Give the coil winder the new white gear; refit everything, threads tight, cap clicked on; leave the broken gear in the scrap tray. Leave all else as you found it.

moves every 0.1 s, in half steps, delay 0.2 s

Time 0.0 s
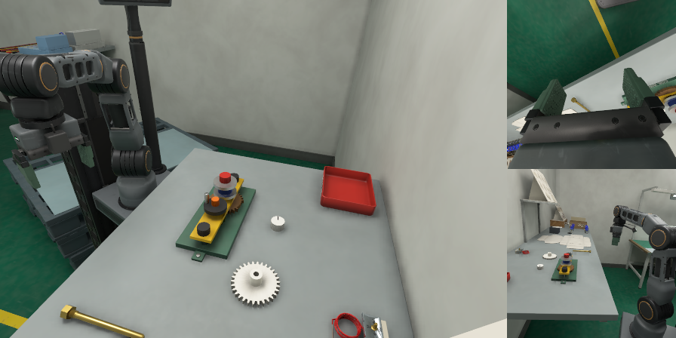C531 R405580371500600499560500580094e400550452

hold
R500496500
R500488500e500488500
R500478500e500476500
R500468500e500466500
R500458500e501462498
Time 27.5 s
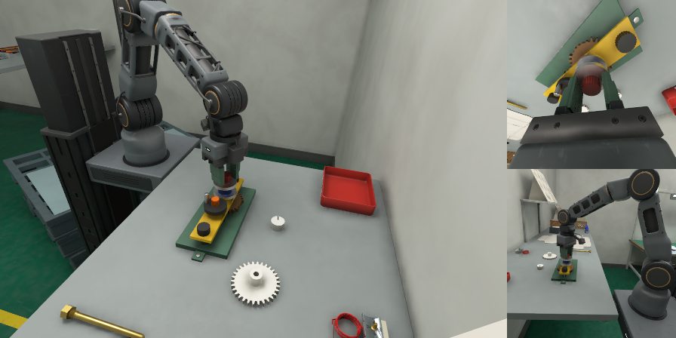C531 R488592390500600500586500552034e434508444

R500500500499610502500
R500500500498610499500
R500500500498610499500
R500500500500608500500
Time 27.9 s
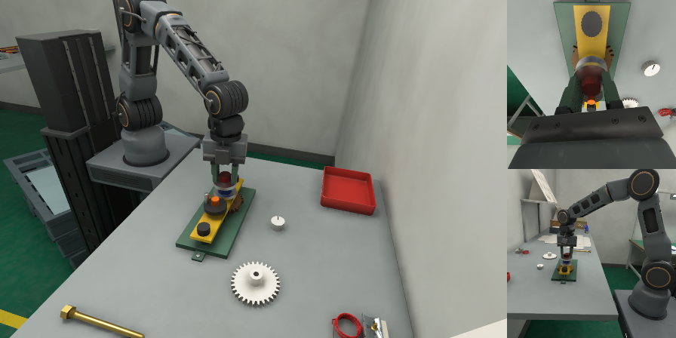C531 R488592390500600500596500472034e434508444

R500500500500608500500
R500500500500610500500
R500500500498610499500
R500500500498610499500
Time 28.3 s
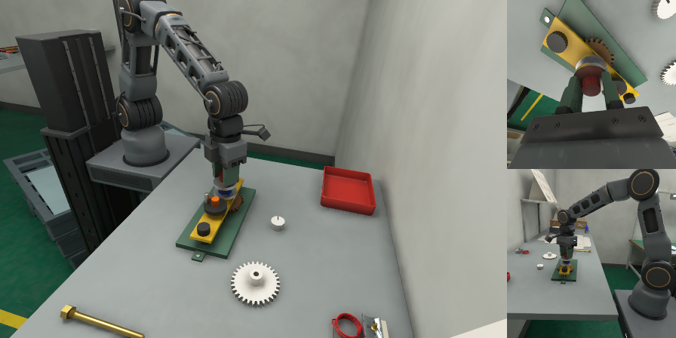C531 R488592390500600500544500410034e434508443

R500500500500608500500
R500500500500608500500
R500500500499586502500
R500500500500540500500
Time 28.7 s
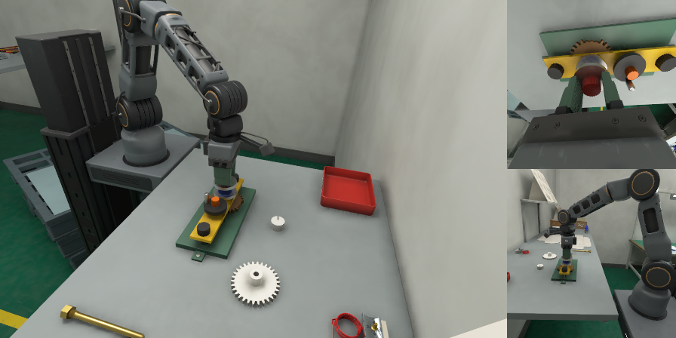C531 R488592389500600500463500407034e434508443

R500500500500510500500
hold
R500500500500498500466
hold
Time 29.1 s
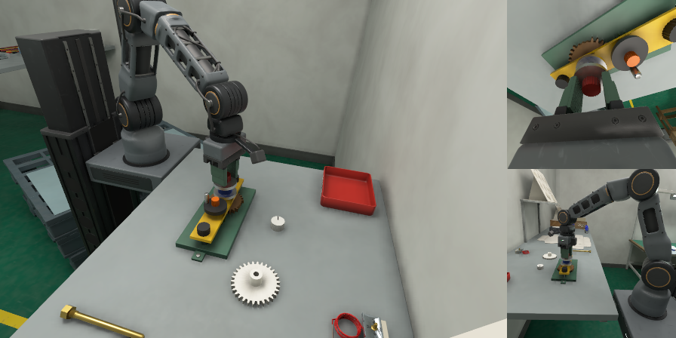C531 R488592390500600500446500416034e434508443

R500500500500500500500
hold
hold
hold
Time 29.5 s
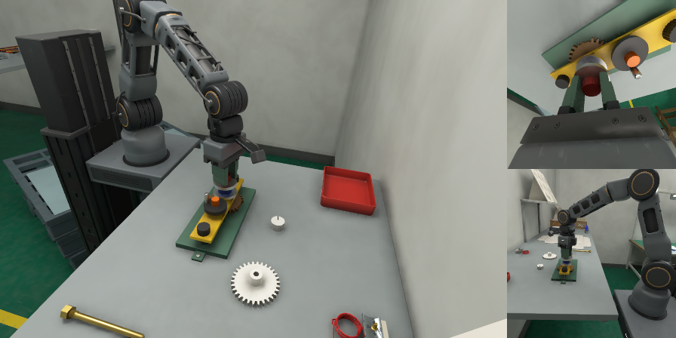C531 R488592390500600500447500415027e434508443

R500500500500476500500
R500500500500430500500
R500500500500400500500
R500500500502392501500
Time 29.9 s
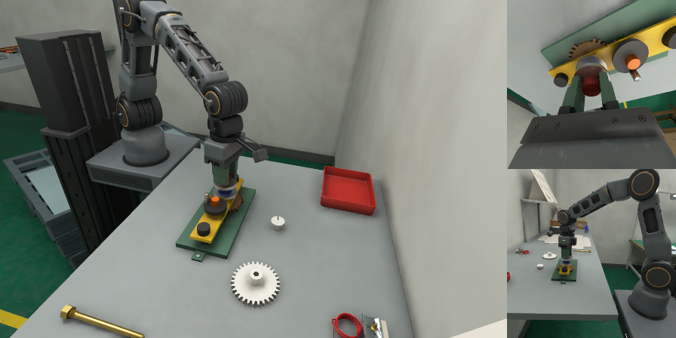C531 R488592390500600500469500405027e434508443

R500500500502392501500
R500500500500390500500
R500498500502390501500
R500498500502390501500
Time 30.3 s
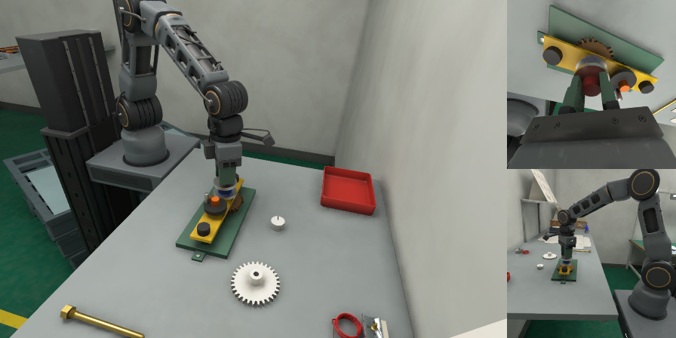C531 R488592390500600499549499413027e434508444

R500498500502390501500
R500498500502392501500
R501498498502390501500
R501498498502390501500
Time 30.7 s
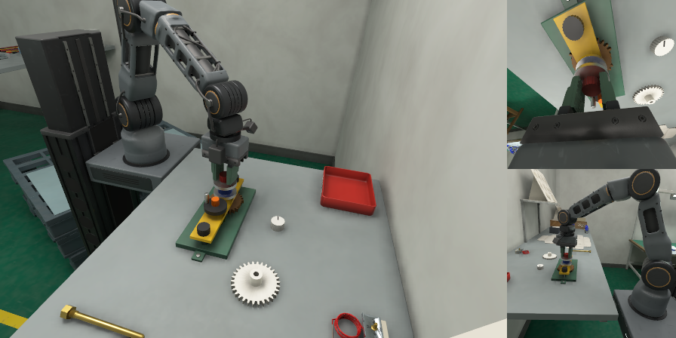C531 R488592390501600499597499477027e433507444

R501498498502390501500
R501498498501390503500
R501498498502390501500
R501498498500392500500
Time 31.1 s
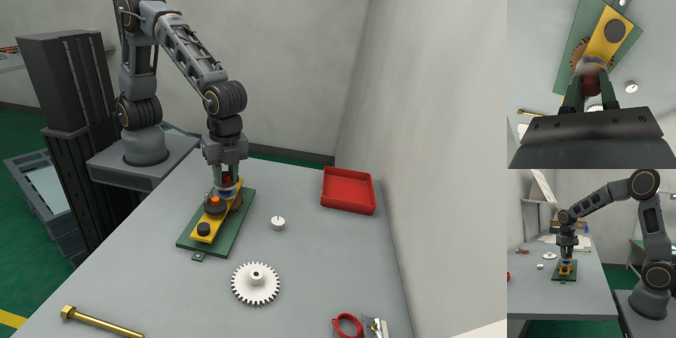C531 R488592390500600500582500557027e434508444

R501498498500392500500
R501498498500390500500
R501498498500390500500
R501498498500388500500
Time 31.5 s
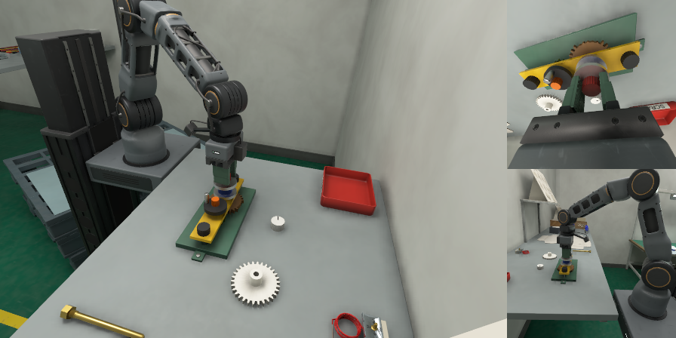C531 R488592390500600500513500599027e434508444

R500496500500390500500
R500496500502390501500
R500496500502390501500
R500496500502392501500
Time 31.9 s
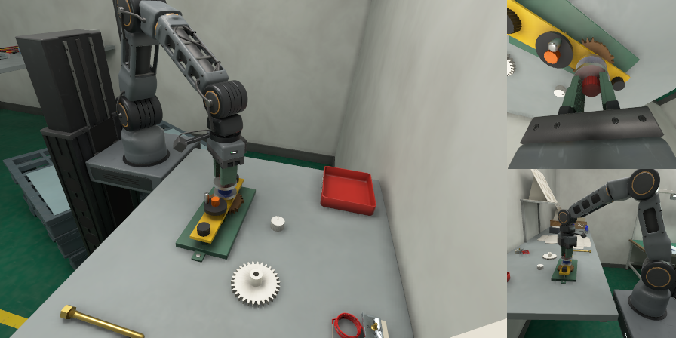C531 R488592390500600500435500576027e433508444

R500496500502390501500
R500496500502390501500
R500496500502392501500
R500496500502390501500
